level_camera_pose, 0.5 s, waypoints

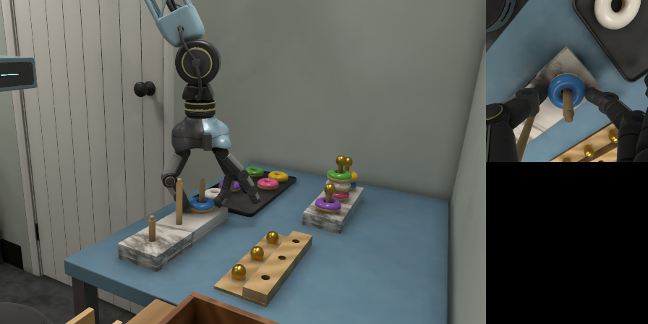R -70 310 767, 4 100 1, 95 -4 31, 51, tips 0 -39 176, 30 109 169, 0 35 178, -30 107 169. Camera 367, 1 28 96, 100 -5 0
R482578442504600501595496531051t500500500i500500500m500500500r500500500

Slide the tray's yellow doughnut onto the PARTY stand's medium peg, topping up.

R483568442504600501595496532064t500495500i500515489m500507500r500516489
